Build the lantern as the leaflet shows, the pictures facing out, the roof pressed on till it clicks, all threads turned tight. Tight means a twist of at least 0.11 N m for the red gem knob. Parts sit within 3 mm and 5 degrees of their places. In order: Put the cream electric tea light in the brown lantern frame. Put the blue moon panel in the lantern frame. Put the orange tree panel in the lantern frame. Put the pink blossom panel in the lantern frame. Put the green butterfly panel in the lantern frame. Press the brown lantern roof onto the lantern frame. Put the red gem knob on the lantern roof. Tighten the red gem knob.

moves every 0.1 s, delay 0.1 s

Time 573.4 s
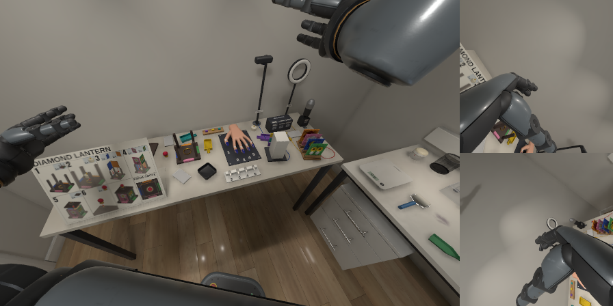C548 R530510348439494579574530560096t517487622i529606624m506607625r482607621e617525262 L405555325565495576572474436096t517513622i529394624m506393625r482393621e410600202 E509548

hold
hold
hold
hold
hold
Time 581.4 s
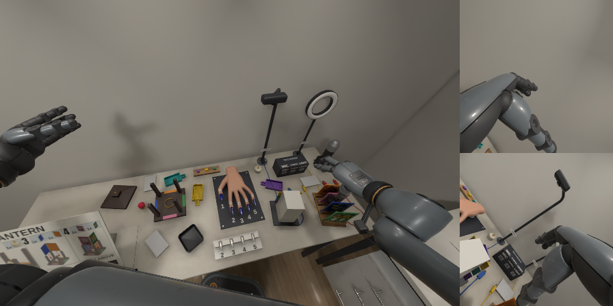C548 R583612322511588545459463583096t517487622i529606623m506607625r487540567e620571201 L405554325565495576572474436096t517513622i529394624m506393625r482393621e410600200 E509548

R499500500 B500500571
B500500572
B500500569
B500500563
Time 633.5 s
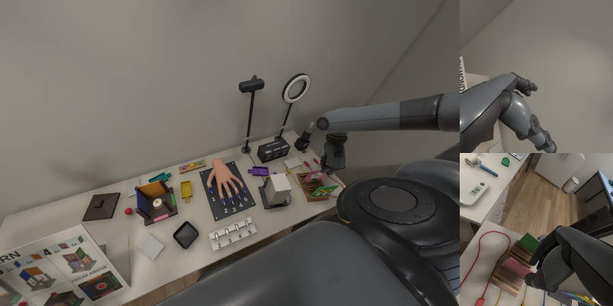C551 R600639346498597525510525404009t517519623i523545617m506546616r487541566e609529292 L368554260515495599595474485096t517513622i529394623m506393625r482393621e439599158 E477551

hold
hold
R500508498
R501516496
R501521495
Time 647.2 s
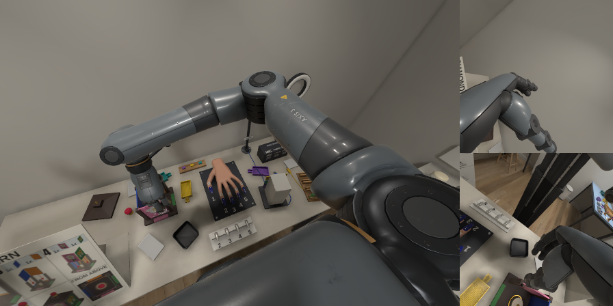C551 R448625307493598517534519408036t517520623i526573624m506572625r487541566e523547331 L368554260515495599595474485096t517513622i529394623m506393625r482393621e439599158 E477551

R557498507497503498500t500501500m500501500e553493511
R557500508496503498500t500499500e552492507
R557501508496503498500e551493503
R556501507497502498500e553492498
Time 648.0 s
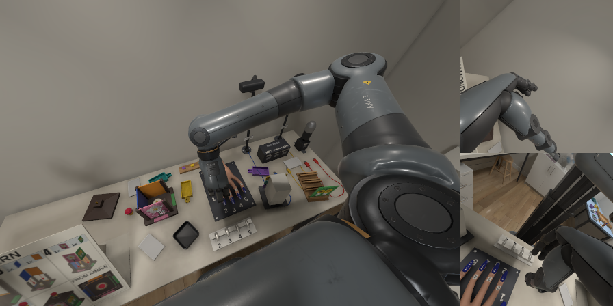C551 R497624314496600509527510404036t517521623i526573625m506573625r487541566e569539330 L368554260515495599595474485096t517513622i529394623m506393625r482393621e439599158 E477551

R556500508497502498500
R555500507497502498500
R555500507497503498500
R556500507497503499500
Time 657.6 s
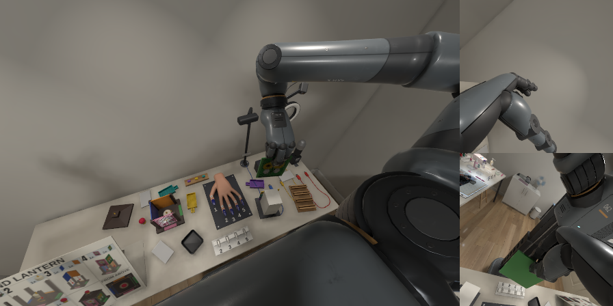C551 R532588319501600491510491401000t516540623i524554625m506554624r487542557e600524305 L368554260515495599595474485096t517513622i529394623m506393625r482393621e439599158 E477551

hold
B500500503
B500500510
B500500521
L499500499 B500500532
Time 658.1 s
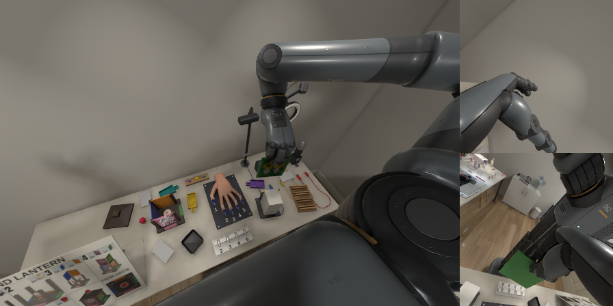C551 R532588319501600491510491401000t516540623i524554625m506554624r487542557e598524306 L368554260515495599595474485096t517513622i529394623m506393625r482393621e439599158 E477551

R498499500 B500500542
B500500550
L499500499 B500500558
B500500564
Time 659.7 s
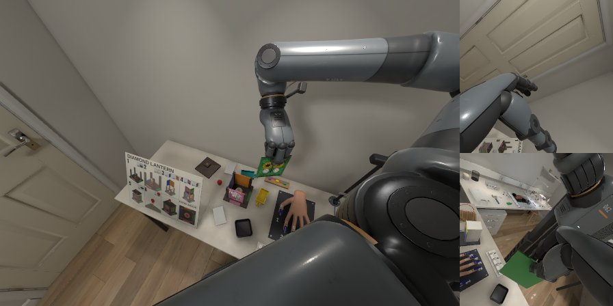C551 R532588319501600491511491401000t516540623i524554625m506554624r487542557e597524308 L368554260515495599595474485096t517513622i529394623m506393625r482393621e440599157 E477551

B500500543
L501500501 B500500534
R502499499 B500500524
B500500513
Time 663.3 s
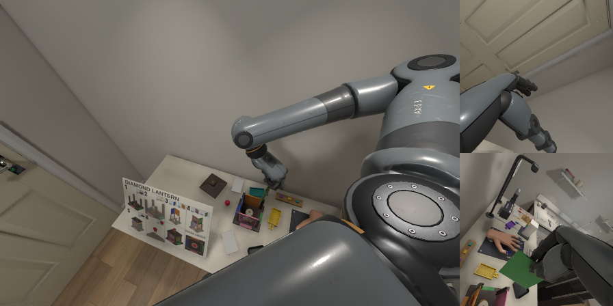C551 R535627317504599490584491446000t516540623i524554625m506554624r487542557e586541322 L368554260515495599595474485096t517513622i529394623m506393625r482393621e439599159 E477551

R501544499500488500500
R502542499500489500500e486523508
R501536499500490501500e488518506
R501529499500492501500
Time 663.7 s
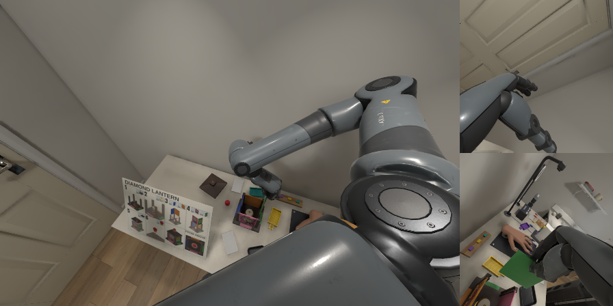C551 R536645316506599490592491461000t516540623i524554625m506554624r487542557e580551325 L368554260515495599595474485096t517513622i529394623m506393625r482393621e439599158 E477551

R501516499
R501505499
Rt506526488i499483493m500489495r500501499
hold
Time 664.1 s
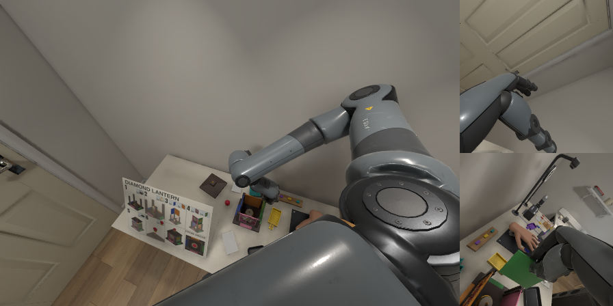C551 R536651316506599490594491466000t516540623i524554625m506554624r487542557e579554326 L368554260515495599595474485096t517513622i529394623m506393625r482393621e439599158 E477551

hold
hold
hold
R499499501
hold
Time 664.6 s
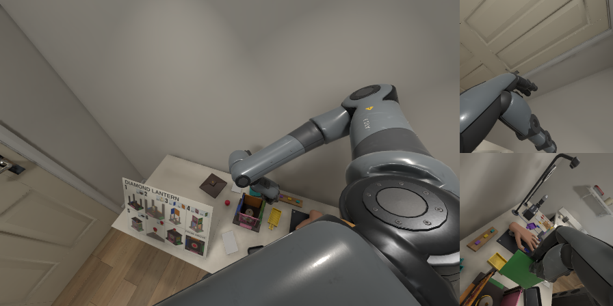C551 R536651316506599490594491466000t517539623i524554625m506554624r486543556e579554326 L368554260515495599595474485096t517513622i529394623m506393625r482393621e439599158 E477551

hold
hold
R500504500500498498500
R499507500501497496500
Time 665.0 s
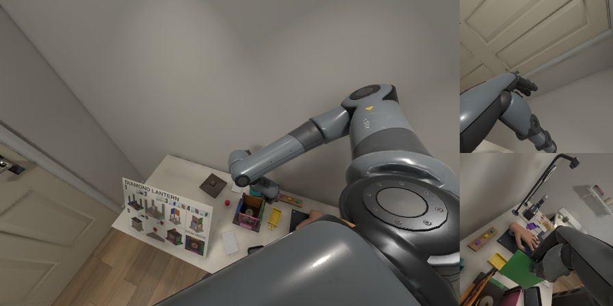C551 R536652317507599490594490467000t517539623i524554625m506554624r486543556e578554326 L368554260515495599595474485096t517513622i529394623m506393625r482393621e439599158 E477551

R499507500
R500505500
R501504500
R501503500
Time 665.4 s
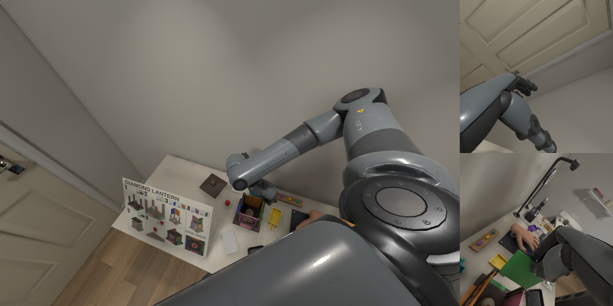C551 R536654317509599491594488469000t517539623i524554625m506554624r486543556e576556327 L368554260515495599595474485096t517513622i529394623m506393625r482393621e439599158 E477551

R501502501
R501501502
R500501501
R500502500
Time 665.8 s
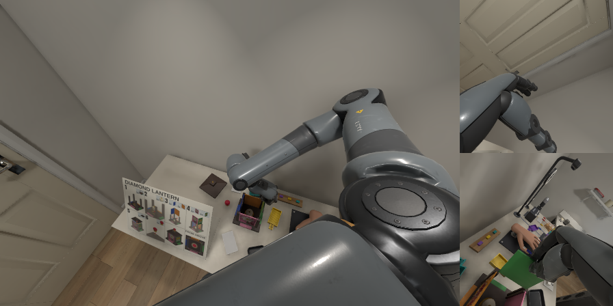C551 R536655317509599491594488469000t517539623i524554625m506554624r486543556e576557327 L368554260515495599595474485096t517513622i529394623m506393625r482393621e439599158 E477551

R500504499
R500505498501499499500
R498507495504499498500
R497508493506500498500t504526488
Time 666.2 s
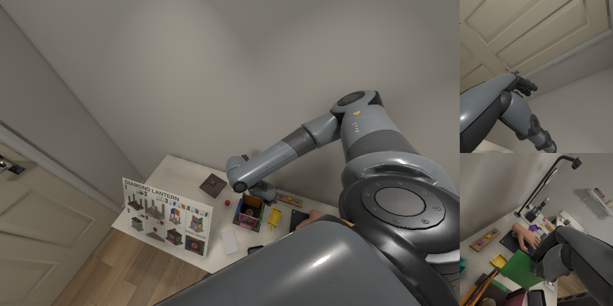C551 R535657316511599494594488469000t517539623i524554625m506554624r486543556e574559327 L368554260515495599595474485096t517513622i529394623m506393625r482393621e439599158 E477551

R498505495505500499500
R499502498
R500500499500500500500
hold
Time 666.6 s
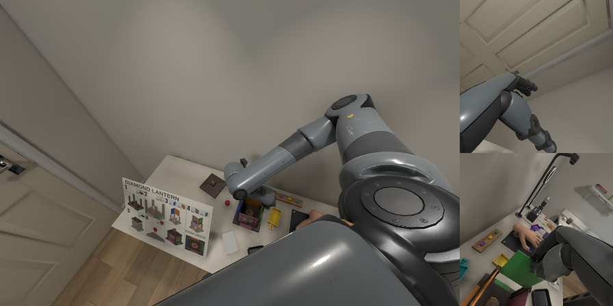C551 R535659315512599498594488468000t517539623i524554625m506554624r486543556e573560328 L368554260515495599595474485096t517513622i529394623m506393625r482393621e439599158 E477551

R500501500
R500510500
R500520500
R500527500
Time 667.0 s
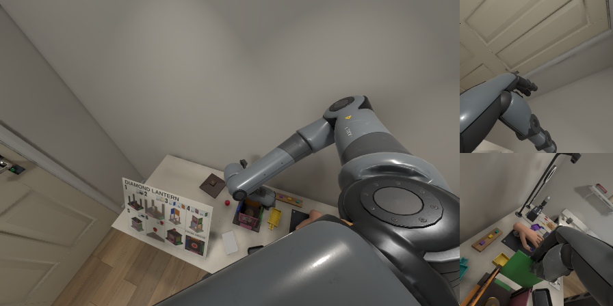C551 R535663315512599498594488468000t517539623i524554625m506554624r486543556e572563328 L368554260515495599595474485096t517513622i529394623m506393625r482393621e439599158 E477551

R500530500500501501500
R500531500
R501530500
R500524500
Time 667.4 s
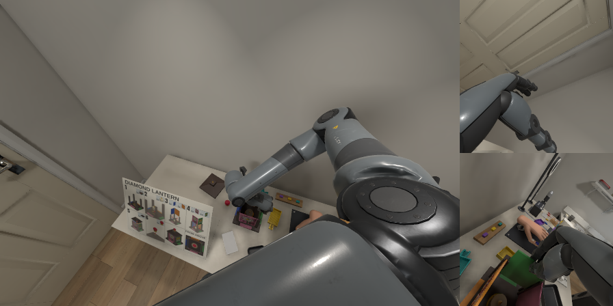C551 R535676315512599498594488467000t517539623i524554625m506554624r486543556e568571326 L368554260515495599595474485096t517513622i529394623m506393625r482393621e439599158 E477551

R500518500
R500513500
R500509500
R500504500
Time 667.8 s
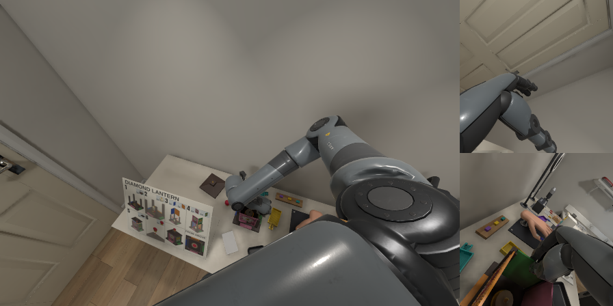C551 R535683315511599498594489467000t517539623i524554625m506554624r486543556e566575326 L368554260515495599595474485096t517513622i529394623m506393625r482393621e439599158 E477551

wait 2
Rt503520492i499487495m500492496
R500499500t501507498i500495499m500497499
R500499500499500500500t500499500i500501500m500501500
R500497500t500499500i500501500
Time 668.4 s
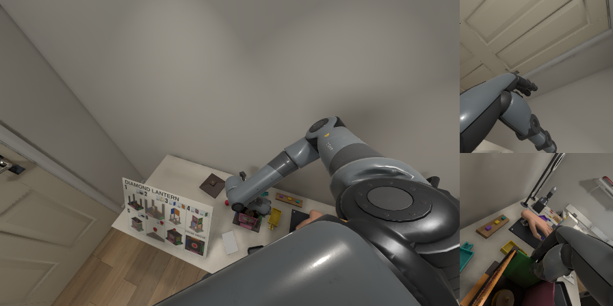C551 R535683315511599497594489468000t516538624i524554626m506555625r486543556e566575326 L368554260515495599595474485096t517513622i529394623m506393625r482393621e439599158 E477551

R499486500500501500500t500499499i500502499m500502499
R497475502502504501500t500499500i500502500m500502500e508483504
R492472507505514505500t500495500i501507500m500506500r500499502e514478503
R486474511507525509500t500489500i501513499m500511500r500499505e519478500
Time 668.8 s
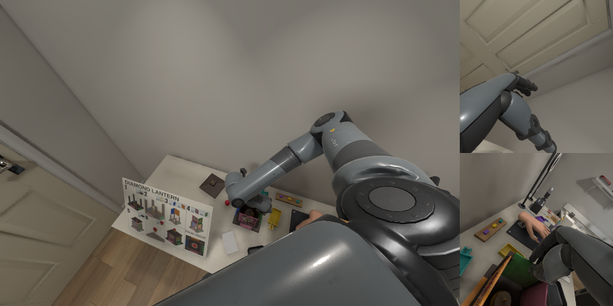C551 R533674316508600500591493459006t516535623i524558625m506558625r486543557e570569327 L368554260515495599595474485096t517513622i529394623m506393625r482393621e439599158 E477551

R484480513506530511500t500485500i501516499m500515500r500499505
R484488514505530512500t500482500i502516499m500517500r500499505
R484494514505529513500i501511500m500512500r500499505
R484498513505529514500r500499504
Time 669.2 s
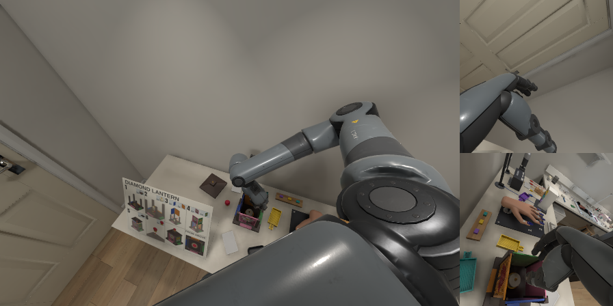C551 R525668322492599508564512424043t516517623i526576624m506577625r487541563e579563324 L368554260515495599595474485096t517513622i529394623m506393625r482393621e439599158 E477551

R484500512506529514500r500499503
R484501511508529513500i500501500
R484501511509528512500
R483501511508529512500r500500501
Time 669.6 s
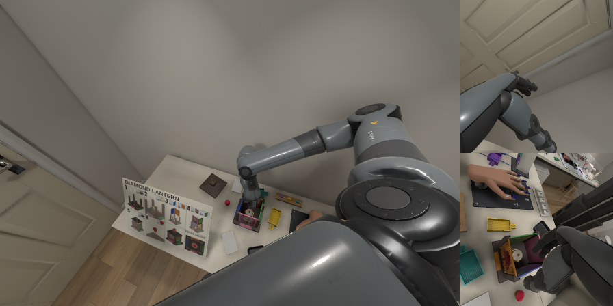C551 R518668328481595525522529407048t516514623i526579624m506579625r487540566e586562320 L368554260515495599595474485096t517513622i529394623m506393625r482393621e439599158 E477551

R482501512506530511500
R481501513504531510500e505501496
R481501514499530510500e503503497
R480500515495529511500
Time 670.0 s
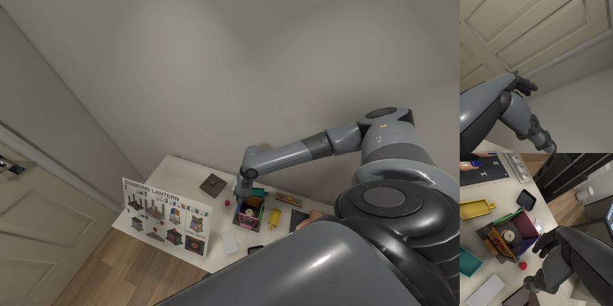C551 R510668335482590538474533409048t516514623i526579624m506579625r487540567e589563318 L368554260515495599595474485096t517513622i529394623m506393625r482393621e439599158 E477551

R479500515493529513500
R479500516493529514500
R480501516494528515500
R480501516494528514500
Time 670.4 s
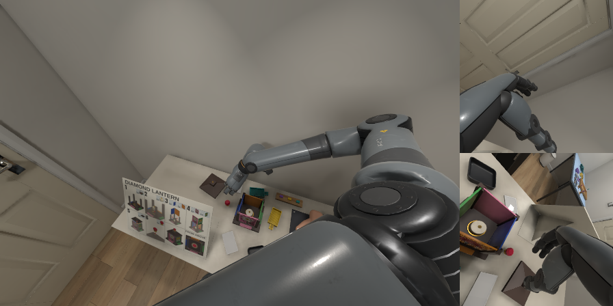C551 R501668341480591537433515427048t516514623i526579624m506579625r487540567e590567316 L368554260515495599595474485096t517513622i529394623m506393625r482393621e439599158 E477551

R479500516493530511500
R478500517490530508500
R477501517487529506500
R478502517486528505500
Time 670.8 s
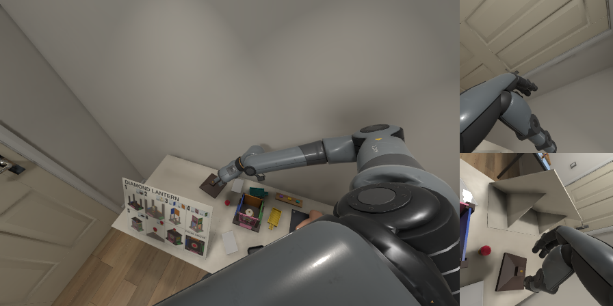C551 R491668349484594531407496463048t516514623i526579624m506579625r487540567e589574315 L368554260515495599595474485096t517513622i529394623m506393625r482393621e439599158 E477551

R480507516487529504500
R480514515488530503500
R481521515489530501500
R481526516490531499500
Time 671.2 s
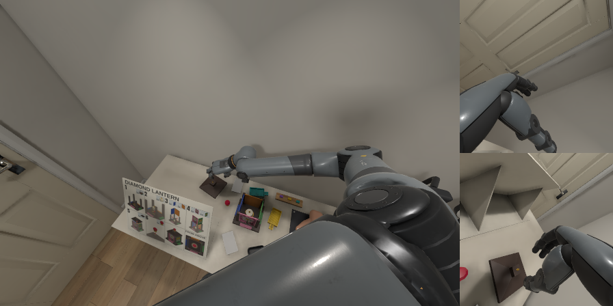C551 R483674355490598517401489507048t516514623i526579624m506579625r487540567e582591308 L368554260515495599595474485096t517513622i529394623m506393625r482393621e439599158 E477551

R481531516490532498500
R481533515491530498500
R484530512492525499500
R488523509494520499500
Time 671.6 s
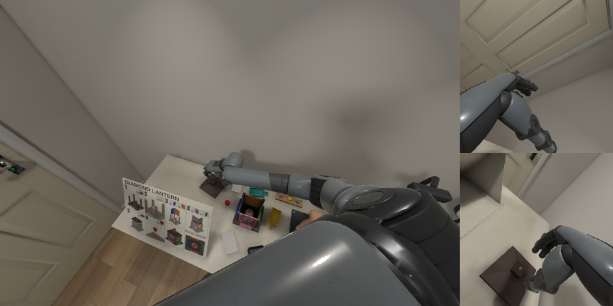C551 R475686361496600504413495549048t516514623i526579624m506579625r487540567e566608299 L368554260515495599595474485096t517513622i529394623m506393625r482393621e439599158 E477551

R494512504497511499500
R498504500
hold
hold
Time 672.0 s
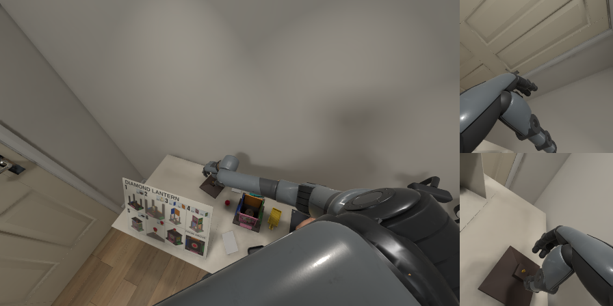C551 R474690362497600502418497557048t516514623i526579624m506579625r487540567e561611297 L368554260515495599595474485096t517513622i529394623m506393625r482393621e439599158 E477551

hold
R500500500500500500500
R500506500
R499515500
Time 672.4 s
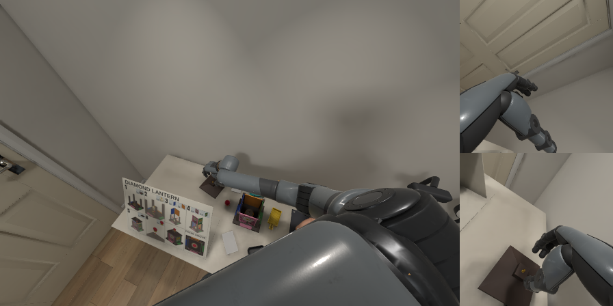C551 R474691362497600502418497558048t516514623i526579624m506579625r487540567e561611296 L368554260515495599595474485096t517513622i529394623m506393625r482393621e439599158 E477551

R499522499500501500500
R499524499
R499523500
R499518500
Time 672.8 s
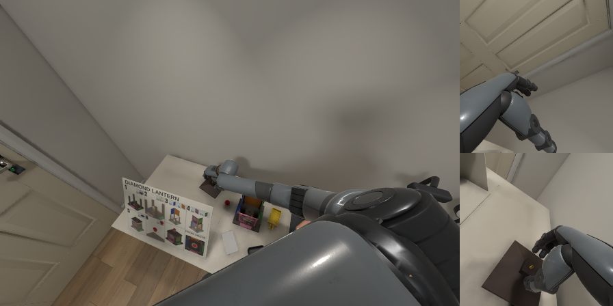C551 R473700362497600502419497558048t516514623i526579624m506579625r487540567e554612296 L368554260515495599595474485096t517513622i529394623m506393625r482393621e439599158 E477551

R500512500
hold
hold
hold
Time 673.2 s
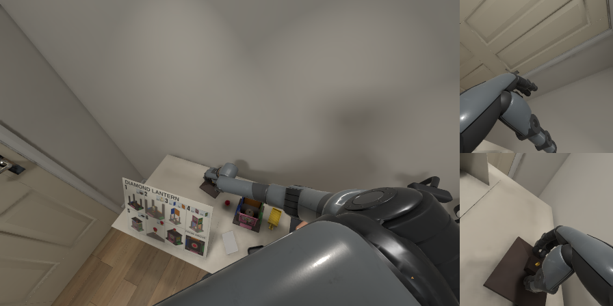C551 R473704362497600502419497558048t516514623i526579624m506579625r487540567e552613296 L368554260515495599595474485096t517513622i529394623m506393625r482393621e439599158 E477551

Rt501505500i500495500m500495500
R500500500
Rt500505500i500495500m500495500
Rt500504500i500495500m500495500
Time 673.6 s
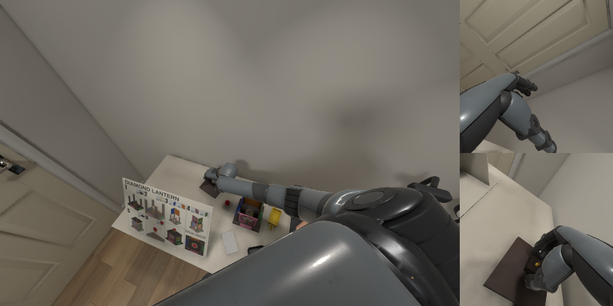C551 R473704362497600502419497558039t517518623i526574625m506574625r487540567e552613296 L368554260515495599595474485096t517513622i529394623m506393625r482393621e439599158 E477551

Rt500504500i500496500m500495500
Rt500504500i500495500m500495500
Rt500504500i500496500m500495500
Rt500504500i500496500m500495500
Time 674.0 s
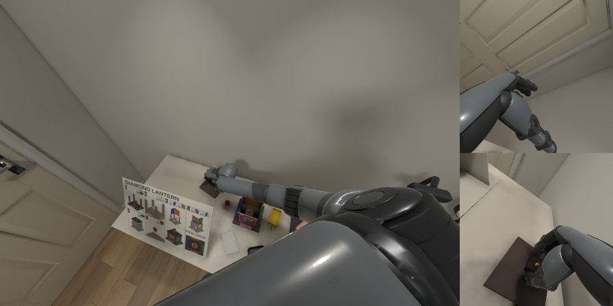C551 R473704362497600502419497558029t517523624i525569625m506568625r487540567e552613296 L368554260515495599595474485096t517513622i529394623m506393625r482393621e439599158 E477551

Rt500501500i500495500m500498500
Rt500499500m500501500
Rt501512498i500496499m500494498r500500499
Rt502525493i499491497m500488496r500500497
Rt504534488i499486495m500484493
